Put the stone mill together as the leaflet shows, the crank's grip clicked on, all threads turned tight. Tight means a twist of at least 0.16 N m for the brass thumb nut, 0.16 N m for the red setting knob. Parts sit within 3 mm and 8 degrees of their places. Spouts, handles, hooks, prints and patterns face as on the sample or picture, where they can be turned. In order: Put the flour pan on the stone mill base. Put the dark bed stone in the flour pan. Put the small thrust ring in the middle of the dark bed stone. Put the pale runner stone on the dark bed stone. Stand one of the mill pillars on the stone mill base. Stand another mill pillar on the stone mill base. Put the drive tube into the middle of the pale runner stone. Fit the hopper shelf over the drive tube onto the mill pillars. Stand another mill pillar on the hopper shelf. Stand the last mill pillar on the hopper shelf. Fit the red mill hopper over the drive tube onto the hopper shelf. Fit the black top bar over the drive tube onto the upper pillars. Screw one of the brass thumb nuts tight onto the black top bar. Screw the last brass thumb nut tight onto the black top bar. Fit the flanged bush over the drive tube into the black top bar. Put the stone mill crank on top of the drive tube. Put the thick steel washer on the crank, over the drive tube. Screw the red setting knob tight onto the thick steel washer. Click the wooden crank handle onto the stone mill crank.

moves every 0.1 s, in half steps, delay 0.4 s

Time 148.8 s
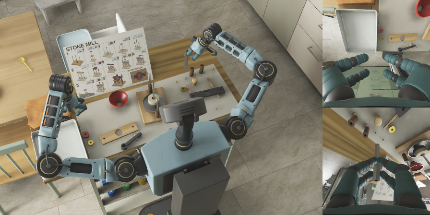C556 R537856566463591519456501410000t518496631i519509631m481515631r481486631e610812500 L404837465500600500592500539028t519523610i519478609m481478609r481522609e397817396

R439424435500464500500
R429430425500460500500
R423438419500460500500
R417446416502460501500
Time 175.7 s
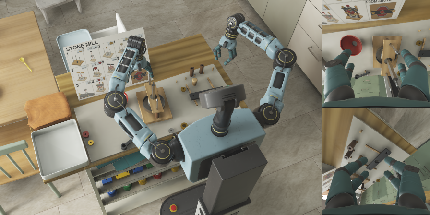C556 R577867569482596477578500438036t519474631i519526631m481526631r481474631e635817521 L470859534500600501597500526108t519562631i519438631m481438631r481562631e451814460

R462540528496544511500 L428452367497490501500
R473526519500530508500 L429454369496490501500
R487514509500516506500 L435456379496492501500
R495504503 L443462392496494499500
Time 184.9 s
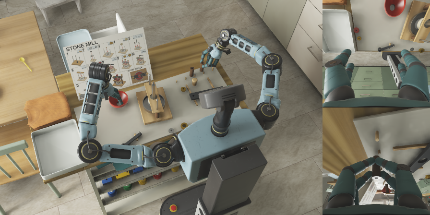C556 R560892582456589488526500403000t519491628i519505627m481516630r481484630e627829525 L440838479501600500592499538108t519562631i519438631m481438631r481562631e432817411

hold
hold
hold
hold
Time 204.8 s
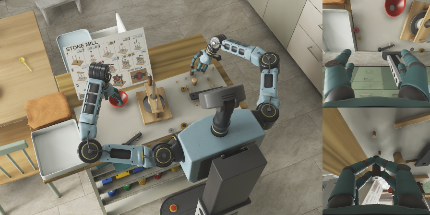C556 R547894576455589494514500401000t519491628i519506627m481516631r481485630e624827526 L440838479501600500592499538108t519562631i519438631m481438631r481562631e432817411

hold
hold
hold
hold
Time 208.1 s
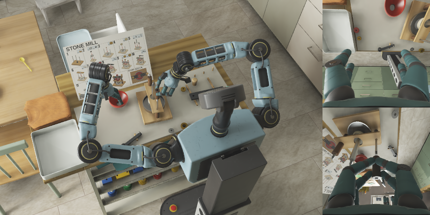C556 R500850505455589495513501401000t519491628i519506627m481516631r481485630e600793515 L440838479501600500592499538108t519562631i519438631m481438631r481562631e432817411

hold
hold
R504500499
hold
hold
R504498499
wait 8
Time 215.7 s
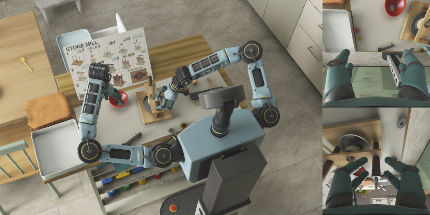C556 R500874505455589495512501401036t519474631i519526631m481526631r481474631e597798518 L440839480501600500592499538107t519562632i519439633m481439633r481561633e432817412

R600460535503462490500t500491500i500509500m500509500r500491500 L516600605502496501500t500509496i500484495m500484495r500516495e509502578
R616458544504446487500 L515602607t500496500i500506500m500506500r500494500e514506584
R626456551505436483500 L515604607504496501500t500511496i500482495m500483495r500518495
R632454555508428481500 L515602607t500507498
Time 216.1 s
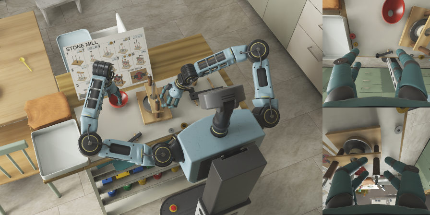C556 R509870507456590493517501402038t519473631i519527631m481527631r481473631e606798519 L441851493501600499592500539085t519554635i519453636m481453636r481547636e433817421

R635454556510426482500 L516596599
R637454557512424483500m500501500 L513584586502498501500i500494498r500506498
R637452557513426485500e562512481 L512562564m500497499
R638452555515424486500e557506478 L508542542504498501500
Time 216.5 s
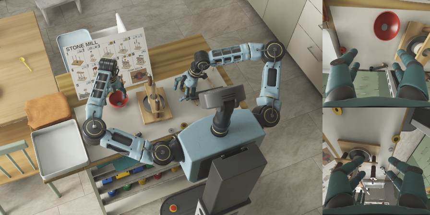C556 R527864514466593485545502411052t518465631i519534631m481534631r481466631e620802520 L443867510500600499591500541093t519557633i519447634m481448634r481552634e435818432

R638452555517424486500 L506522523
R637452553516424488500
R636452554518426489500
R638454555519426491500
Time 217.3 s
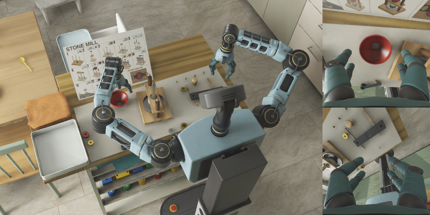C556 R574848534495599485598502478053t518465631i519535631m481535631r481465631e645808513 L445883526500600500591500542107t519562631i519438631m481439631r481561631e441823449

R584472532513454498500
R558480522509468499500
R530490511
R513494504
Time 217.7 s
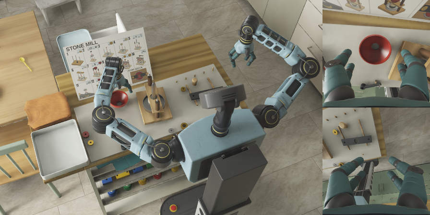C556 R596840544499600495598502520053t518465631i519535631m481535631r481465631e655812506 L445882526500600500591500542107t519562631i519438631m481439631r481561631e441823449

R504498499501498498500
hold
hold
hold
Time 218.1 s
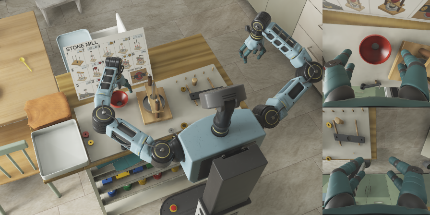C556 R606837548500600500593500537053t518465631i519535631m481535631r481465631e659815503 L445883526500600500591500542107t519562631i519438631m481439631r481561631e441823449

R499498497
hold
L499500497
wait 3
L501504498
L499512497
L499526497
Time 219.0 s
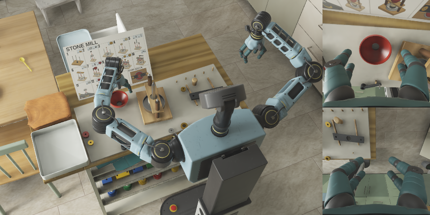C556 R606837548500600500593500538053t518465631i519535631m481535631r481465631e659815503 L445883526500600500591500542107t519562631i519438631m481439631r481561631e441823449

L497536497
L497544497
L497544497498500499500
L499538497
L499528497
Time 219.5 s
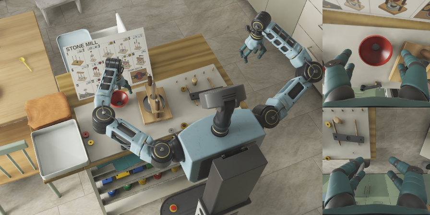C556 R606837548500600500593500538053t518465631i519535631m481535631r481465631e659815503 L445886526500600500591500542107t519562631i519438631m481439631r481561631e441825450

L501520498
L501512498
hold
hold
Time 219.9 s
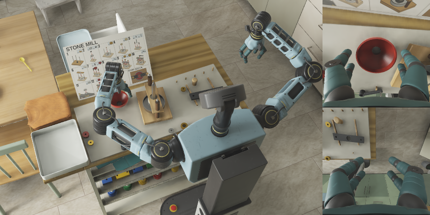C556 R606837548500600500593500538053t518465631i519535631m481535631r481465631e659815503 L444893526500600499591500542107t519562631i519438631m481439631r481561631e441828450

hold
Lt500489500i500512500m500512500r500488500
hold
Lt500489500i500511500m500512500r500489500
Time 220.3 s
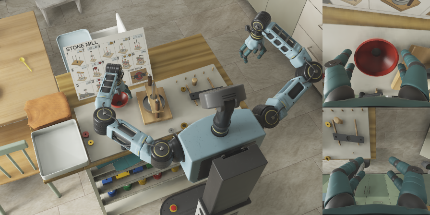C556 R606837548500600500593500538053t518465631i519535631m481535631r481465631e659815503 L444895526500600499591500542107t519562631i519438631m481439631r481561631e441828451

Lt500500499i500502500m500502500r500498500
Lt500497501i500507502m500509502r500492502
Lt500492502i500515502m500516502r500485502
L501496498t500490502i500516502m500518502r500483502
L501496498t500490501m500516501r500483501
L501488498i500514501
L501478498
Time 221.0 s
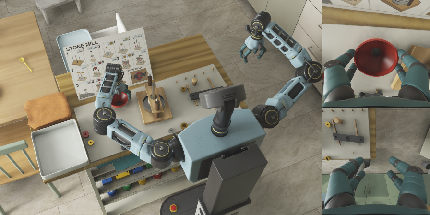C556 R606837548500600500593500538053t518465631i519535631m481535631r481465631e659815503 L444895526500600499591500542088t519553631i519448632m481448631r481553631e441828451

L501466498m500516501
L501456498
L501454496
L499462496
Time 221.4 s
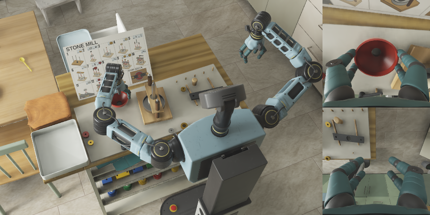C556 R606837548500600500593500538053t518465631i519535631m481535631r481465631e659815503 L444894526500600499591500542086t519552632i519449632m481448632r481552632e441828451

L499474496
hold
L501494498
hold
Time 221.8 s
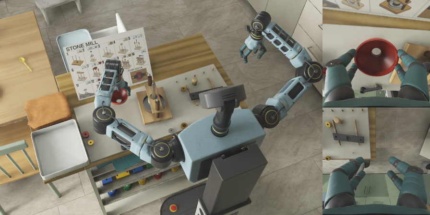C556 R606837548500600500593500538053t518465631i519535631m481535631r481465631e659815503 L445887526500600500591500542086t519552632i519449632m481448632r481552632e441826450

hold
L507488498
L516474496
L533448495
L548424494500502500500
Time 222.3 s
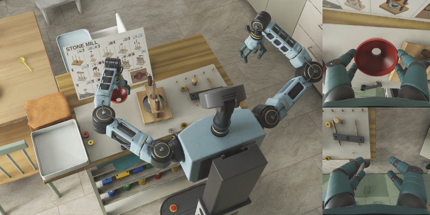C556 R606837548500600500593500538053t518465631i519535631m481535631r481465631e659815503 L445885526500600499591500542086t519552632i519449632m481449632r481552632e441825450

L565402493e513454506
L576386492500504500500
L582376492
L583374490500502500500
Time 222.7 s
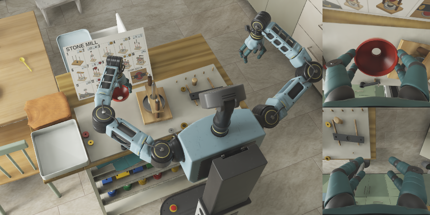C556 R606837548500600500593500538053t518465631i519535631m481535631r481465631e659815503 L449878526500600500591500542086t519552632i519449632m481449632r481552632e441822450

L585374490500502500500
L585376490500504500500
L586390491
L588412492
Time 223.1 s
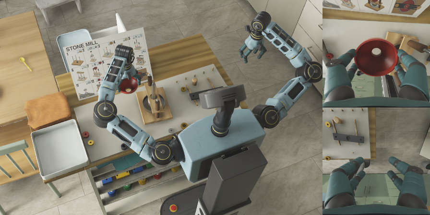C556 R606837548500600500593500538053t518465631i519535631m481535631r481465631e659815503 L462858525500600500591500541086t519552632i519449632m481449632r481552632e445813451

L586448491499502497500
L580482491
L563506492501502498500
L544516493e510496509
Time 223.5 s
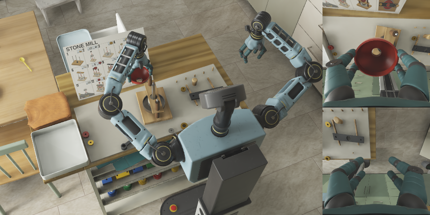C556 R606837548500600500593500538053t518465631i519535631m481535631r481465631e659815503 L477839524499600500592500539086t519552632i519449632m481449632r481552632e451804455

L523512494
hold
hold
hold
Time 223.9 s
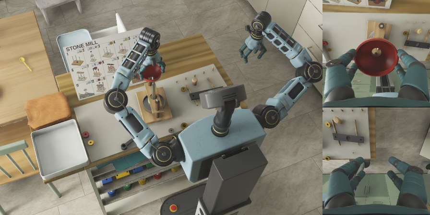C556 R606837548500600500593500538053t518465631i519535631m481535631r481465631e659815503 L489837523500600500592500538086t519552632i519449632m481449632r481552632e455803458

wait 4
L499500496
L497500495
hold
hold
hold
L499504497
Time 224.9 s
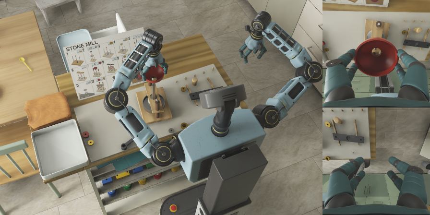C556 R606837548500600500593500538053t518465631i519535631m481535631r481465631e659815503 L490838523500600500592500538086t519552632i519449632m481449632r481552632e455802458

L499512497
L499526497
L497542497
L497564497
L499584496
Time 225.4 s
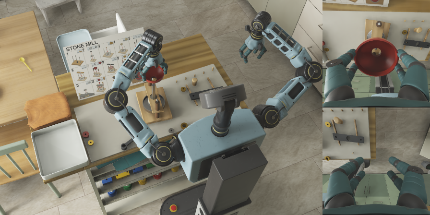C556 R606837548500600500593500538053t518465631i519535631m481535631r481465631e659815503 L490839523500600500592500538086t519552632i519449632m481449632r481552632e454803458

L499600497
L499606497
L499602497
L499590496
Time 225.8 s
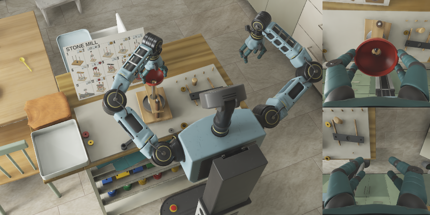C556 R606837548500600500593500538053t518465631i519535631m481535631r481465631e659815503 L490847523500600500592500538086t519552632i519449632m481449632r481552632e452807458

L499570496
L501550496e499514504
L501532498
L501522496
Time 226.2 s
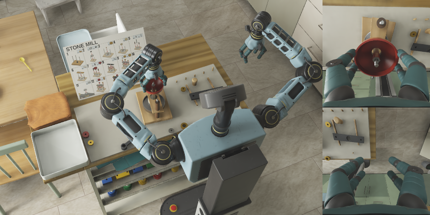C556 R606837548500600500593500538053t518465631i519535631m481535631r481465631e659815503 L490865523500600500592500538086t519552632i519449632m481449632r481552632e449814458

L499514497
hold
L499504497
hold
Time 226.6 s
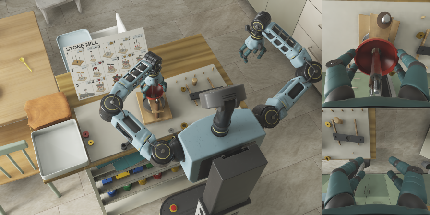C556 R606837548500600500593500538053t518465631i519535631m481535631r481465631e659815503 L490874523500600500592500538086t519552632i519449632m481449632r481552632e449816458

hold
Lt500495501i500507501m500508501r500492501
Lt500501500i500501500m500501500r500501500
Lt500502500i500498500m500498500r500502500
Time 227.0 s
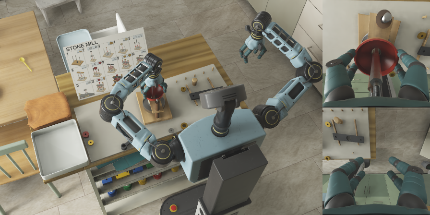C556 R606837548500600500593500538053t518465631i519535631m481535631r481465631e659815503 L490875523500600500592500538086t519552632i519449632m481448632r481552632e449817458

Lt500504500i500496500m500496500r500504500
Lt500507500i500492500m500492500r500507500
R499498496 L499500496t500508500i500492500m500492500r500508500
Lt500505500r500505500
hold
Li500499500
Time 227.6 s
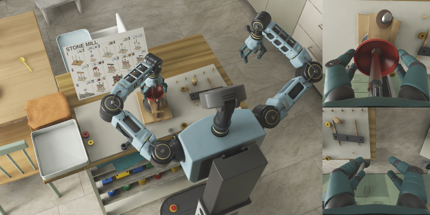C556 R606837548500600500593500538053t518465631i519535631m481535631r481465631e659815503 L490876524500600500592500538093t519555632i519446632m481445631r481555631e449817458

Li500499500
Li500499500
Li500500499
hold
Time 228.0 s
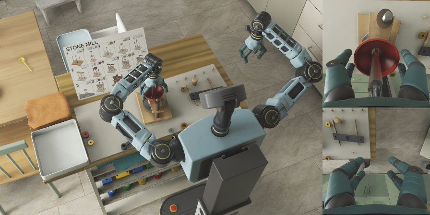C556 R606837548500600500593500538053t518465631i519535631m481535631r481465631e659815503 L490876523500600500592500538107t519562632i519438632m481438631r481562631e449817458

hold
R493508496500492500500 L499494497
R483518495500484500500 L497486497
R464540493500468500500 L494468494t500500499
R448558492500454500500 L489448488t500496499i500506500m500505500r500495500
R432580490502438501500 L481420481t500489500i500512500m500511500r500489500
R423592487502428501500 L472400475t500488500i500512500m500511500r500489500
R416600487499422502500 L464384466t500488500i500512500m500511500r500490500
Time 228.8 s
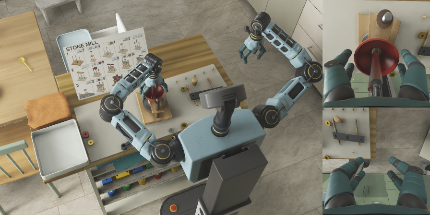C556 R605839548500600500590500543053t518465631i519535631m481535631r481465631e659815503 L490874523500600500592500538107t519562632i519439631m481438631r481562631e449816458

R414602486499420502500e462506536 L458378460t500489500i500512500m500510500r500490500
R414604486499420502500e457502537 L448384452t500488500i500512500m500511500r500490500
R414604486501420503500 L438400443t500488500i500512500m500510500r500490500
R414602486501420503500 L423428430t500488500i500512500m500510500r500490500
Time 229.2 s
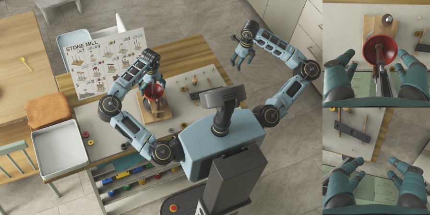C556 R595851547501600500573499568053t518465631i519535631m481535631r481465631e657816506 L487863521500600501592499538089t519553631i519448631m481446632r481553632e447812455

R416600489501420503500 L411454420t500488500i500512500m500511500r500489500e461500421
R422594489500426500500 L399476412t500489500i500512500m500511500r500489500e458514412
R430584489499434502500 L393490406t500495500i500505500m500512500r500488500e459524402
R447562490501450503500 L390496401t500496500i500505500m500506500r500494500
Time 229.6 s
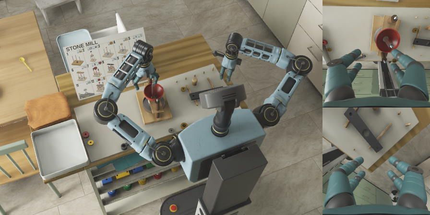C556 R580869545501600500534500594053t518465631i519535631m481535631r481465631e649817513 L479844514501600501592499538061t519538631i519461631m481458632r481542632e444807447

R464542493501466503500 L392498402m500506500r500494500
R482520497 L400498409t500492498i500511497m500510497r500490497
L413500421t500499500i500501500m500503499r500497499
R500502500 L435500440
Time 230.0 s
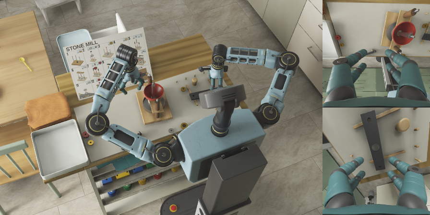C556 R565887543501600500486501599053t518465631i519535631m481535631r481465631e637821521 L460838498501600501592499538036t519526631i519473631m481471632r481529632e436810427

L456500459
L477500478
hold
hold
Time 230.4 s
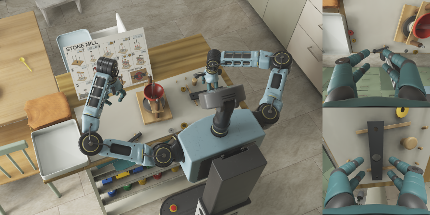C556 R562891542500600500475500597053t518465631i519535631m481535631r481465631e634822522 L444837483501600501592498538026t519521631i519479630m481478630r481522630e433816414

hold
hold
hold
hold
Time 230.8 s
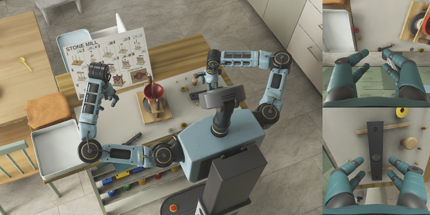C556 R562891543500600500475500597053t518465631i519535631m481535631r481465631e634822522 L439837479501600500592499538031t519523631i519476631m481476631r481524631e432817411

L504498499
hold
L504498499
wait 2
R503504499500498500500
R503512499
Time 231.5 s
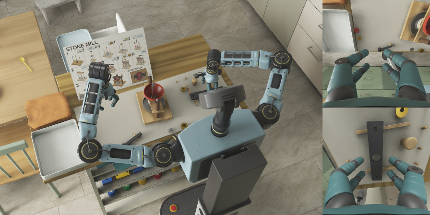C556 R562891543500600500475500597053t518465631i519535631m481535631r481465631e635822522 L440837480501600500592499538031t519523631i519476631m481476631r481524631e432817412

R501526498
R501540498500498500500
R501548498
R501548498500496500500
R501542498
R501530498
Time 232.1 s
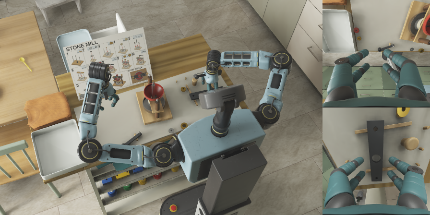C556 R562894543500600500475500597053t518465631i519535631m481535631r481465631e634824522 L440837480501600500592499538031t519523631i519476631m481476631r481524631e432817412

R501520498
R501512498
hold
hold
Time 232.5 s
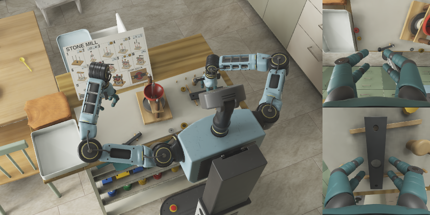C556 R562901543501600500473500596053t518465631i519535631m481535631r481465631e633826523 L440837480501600500592499538031t519523631i519476631m481476631r481524631e432817412

hold
Rt500512500i500488500m500488500r500512500
hold
Rt500512500i500488500m500488500r500512500
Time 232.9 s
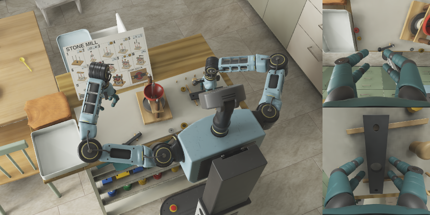C556 R561904543500600500473500596053t518465631i519535631m481535631r481465631e632827523 L440837480501600500592499538031t519523631i519476631m481476631r481524631e432817412

Rt500502499i500496499m500496499r500504499
Rt500506498i500489497m500489497r500510497
Rt500511496i500481494m500482494r500517495
R503498499t500513496i500480493m500481493r500519494
R503494499m500481494
